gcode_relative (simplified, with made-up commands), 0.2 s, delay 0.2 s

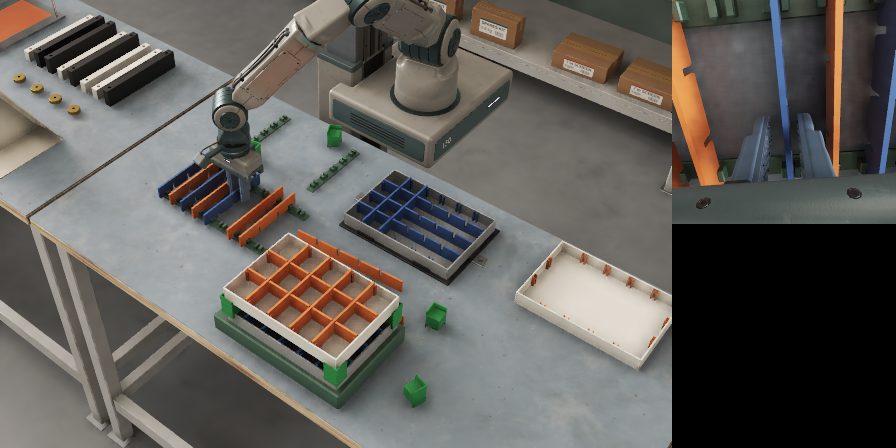R -77 -489 22, 1 0 -100, -100 -1 -1, 20. Base. Camera 1010 -1481 1345, -46 55 -70, 77 63 0

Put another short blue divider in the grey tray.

G91 G1 X-0.1 Y-0.2 Z-0.5 A0.0 B0.0 C0.0 S5.9
